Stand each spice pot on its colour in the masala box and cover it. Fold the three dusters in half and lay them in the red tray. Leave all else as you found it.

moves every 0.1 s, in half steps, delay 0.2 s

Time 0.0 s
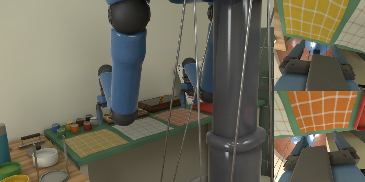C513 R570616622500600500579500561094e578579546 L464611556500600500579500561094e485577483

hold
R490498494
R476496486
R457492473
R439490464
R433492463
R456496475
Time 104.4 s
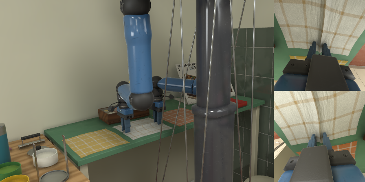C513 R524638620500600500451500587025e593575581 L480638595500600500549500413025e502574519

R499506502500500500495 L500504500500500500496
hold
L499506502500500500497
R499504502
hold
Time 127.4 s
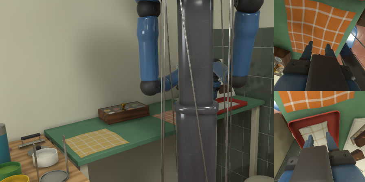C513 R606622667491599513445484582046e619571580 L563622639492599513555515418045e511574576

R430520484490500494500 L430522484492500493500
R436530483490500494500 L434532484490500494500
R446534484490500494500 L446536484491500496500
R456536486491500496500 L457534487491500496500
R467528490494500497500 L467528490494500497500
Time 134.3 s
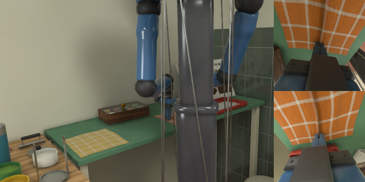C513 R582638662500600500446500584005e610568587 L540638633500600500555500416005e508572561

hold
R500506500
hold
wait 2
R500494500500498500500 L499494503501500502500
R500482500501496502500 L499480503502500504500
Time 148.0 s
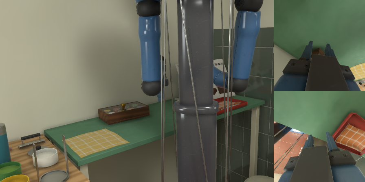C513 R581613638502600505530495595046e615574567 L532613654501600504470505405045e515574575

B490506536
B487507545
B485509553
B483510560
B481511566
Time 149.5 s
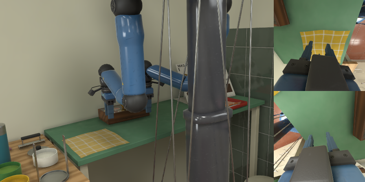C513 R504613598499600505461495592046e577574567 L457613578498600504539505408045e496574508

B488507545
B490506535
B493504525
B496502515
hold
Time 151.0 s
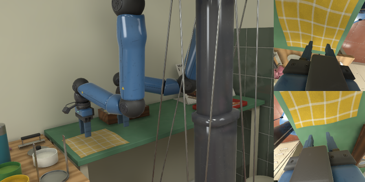C513 R475626581500600501446499584046e553570566 L432626554499600501554501416045e491574499

R458528496 L458528496
R468520498 L468522498
R479512498500500500500 L479514498498500499500
R491506501 L492506499
hold
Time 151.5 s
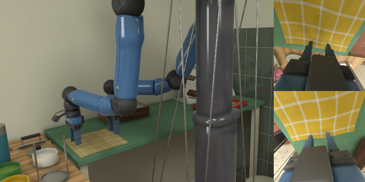C513 R464633581500600500446500584046e543566567 L421633553500600500555500416045e484574504

hold
hold
R500504500 L499504502
R499510502 L499510504
R501516503498500499500 L500516506501502503500
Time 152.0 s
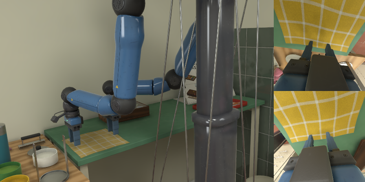C513 R464634581500600500446500584046e542566567 L421634553500600499555499416045e484574504

R504520506 L499520508
R502516505 L502516505
R502510501 L500508504
R500504500
hold
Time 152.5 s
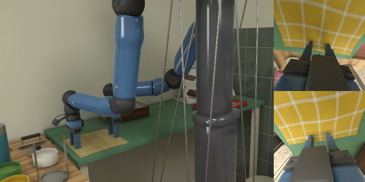C513 R464638582500600499446501584046e542565568 L421638555499600500554500416045e484574505

hold
L500502500
R500504500
L500502500
R500506500 L500504500
L500504500
hold
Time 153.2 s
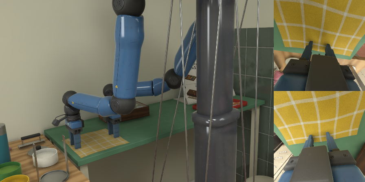C513 R464638582500600500446500584046e542565568 L421638555499600500554500416045e484573505

R500506500500500500494 L500504500500500500495
hold
L500506500501500498494
hold
L499504502
hold
R500506500500500500495 L499504502500500500495
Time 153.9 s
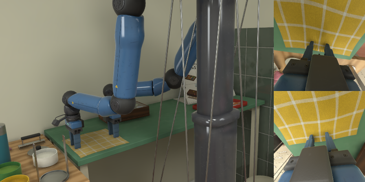C513 R464638582500600500446500584040e542565568 L421638554500600500554500416040e484573505

hold
hold
L500504500
R500506500498500499494 L500504500502500501495
hold
R502506501500500500500
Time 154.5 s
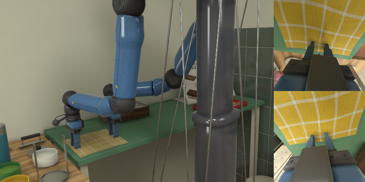C513 R464638582500600500446500584031e541565568 L421638555499600500554500416030e484574505

L500506500500500500497
R502506501500500500495 L499506502500500500494
L497504501
R500508500
hold
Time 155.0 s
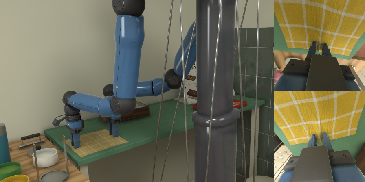C513 R464638582500600500446500584026e542565568 L421638554499600500554501416025e484574505

R502508501500500500494 L497506501500500500495
hold
L499504502
hold
R499508502498500499494 L497506501500500500494
hold
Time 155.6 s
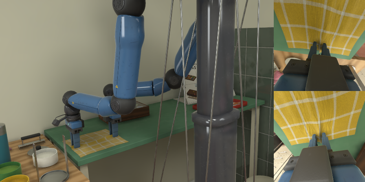C513 R464638582500600500446500584021e542565568 L421638554499600500554500416020e484574505

R502506501
L499504502
R502508501501500498493 L499504502500500500492
R502508501501500498493 L499504502500500500493
R502508501500500500495 L498506499500500500495
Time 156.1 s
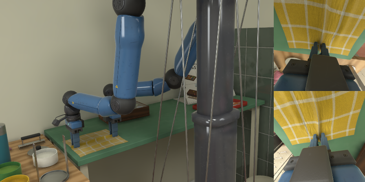C513 R464638582500600500446500584009e542565568 L421638555499600500554500416008e484574505

hold
L497504501
hold
L497506501
R502506501
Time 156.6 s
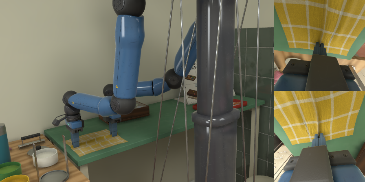C513 R464638582500600500446500584003e542565568 L421638554499600500554500416002e484573505

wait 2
R502496501 L497494501503500499500
R503482499503502499500 L497480501504502500500
R500466500506502502500 L500464500504502501500
R500454500506500502500 L501452498506500502500
R503448499506500502500 L503448499506500502500
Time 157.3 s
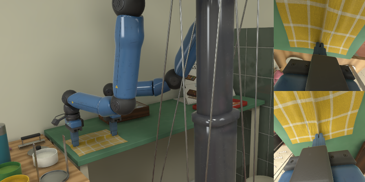C513 R464635582500600501446499584003e543566567 L421635555499600502554502416002e485574504

R503446499505500504500 L503448499505500504500
R502448501505500504500 L500450500505500504500
R501450503507500503500 L502450501505500504500
R502452505509500504500 L505450504507500505500
R507452505509500506500 L506450507509500506500
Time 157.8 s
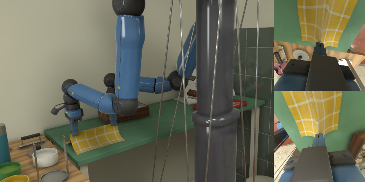C513 R465621582496600506446492584003e546567566 L421621555496600507553508416002e487574502

R510450506509500506500 L509450506511500504500
R512450507509500506500 L510450506510500506500
R512450509510500506500 L512452507509500506500
R511452509510500506500 L514454508509500506500
R521460513509500504500 L522458511509500506500
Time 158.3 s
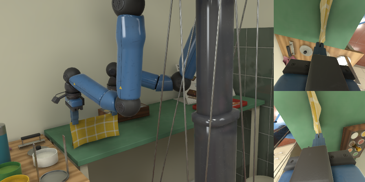C513 R467607584490598515447483583003e550569565 L424607556490598516553518417002e489574500

R530468516507498503500 L532466513509498506500
R537478519506496502500 L540478514506496502500
R544488520504496501500 L548488515504496501500
R545496522502496501500 L550494516
R547498523502496501500 L549498518502496501500
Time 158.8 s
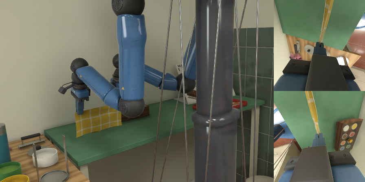C513 R474598588486597521446475580003e557571564 L432598559486597522554526420002e494575497

R545500522502496501500 L549500518502496501500
R546500520502496501500 L550500516502496501500
R546498520502496501500 L548500515502496501500
R546498520 L550498516502496501500
R545500522502498501500 L550498516502496501500
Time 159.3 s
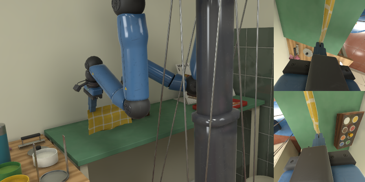C513 R487598594484596522443473578003e569574564 L445598564484596522556528422002e498574492

R545500522504496501500 L550500516
R541500521504496501500 L544500513502498501500
R535500516 L539498511502496501500
R526498510502498501500 L529498509
R519498507 L519500507
